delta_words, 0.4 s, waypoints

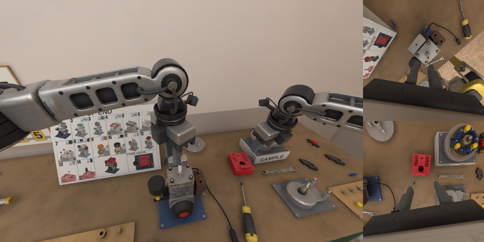R 285 347 361, 2 97 24, 93 -11 36, 53. L -23 283 255, 0 100 1, 64 0 -77, 24. Base. Camera 544, 0 55 83, 100 0 0

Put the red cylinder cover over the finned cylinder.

R left 8 down 93 away 17 tipnear 2 cw 18 tipleft 6 open 15 L left 114 up 25 near 9 tipaway 4 ccw 20 tipleft 1 B500500500
